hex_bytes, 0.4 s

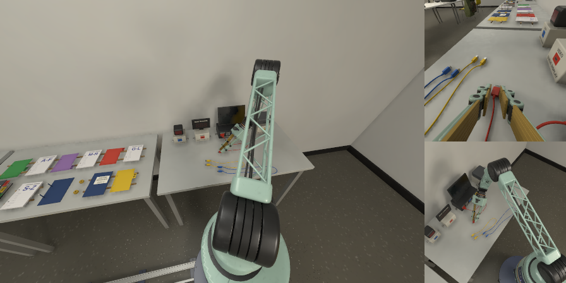R 89 878 830, -67 67 -31, -30 14 94, 24. Base. Camera 911, 0 69 73, 100 0 0

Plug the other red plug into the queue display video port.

8008008007ED8067F9E2E800800800
